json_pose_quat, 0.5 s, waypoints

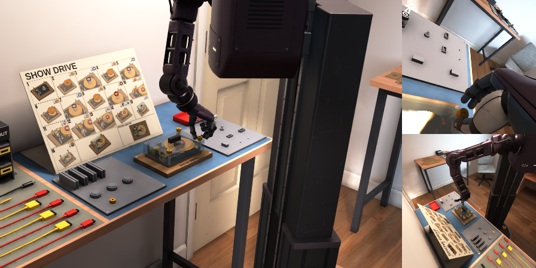R 58 -433 75, 0 0 -100, -98 -21 0, 21, tips 13 23 105, 20 56 105, 5 56 105, -8 34 56, -18 33 50. Base. Camera 320 1025 754, -16 -90 -41, -99 15 6
{"arm": {"position": [0.058, -0.433, 0.075], "rotation": [0.001, -0.777, 0.629, 0.003], "gripper": 0.021, "thumb": [0.013, 0.023, 0.105], "index": [0.020, 0.056, 0.105], "middle": [0.005, 0.056, 0.105], "ring": [-0.008, 0.034, 0.056], "little": [-0.018, 0.033, 0.050]}, "base": [0.000, 0.000, 0.000]}

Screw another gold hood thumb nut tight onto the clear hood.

{"arm": {"position": [0.059, -0.432, 0.075], "rotation": [-0.001, -0.923, 0.384, 0.002], "thumb": [0.013, 0.022, 0.105], "index": [0.020, 0.056, 0.106], "ring": [-0.008, 0.033, 0.056], "little": [-0.017, 0.032, 0.049]}}
